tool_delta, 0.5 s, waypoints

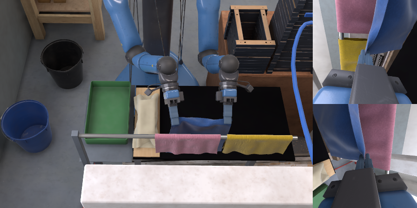R 87 1250 696, 15 51 -85, 9 -86 -51, 6. L 292 1246 700, -3 51 -86, 2 86 51, 2. Base. Camera 1542, 1 85 53, 100 -1 0

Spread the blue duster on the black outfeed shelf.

R507483520503500500499 L492517519496498498498 B500500500
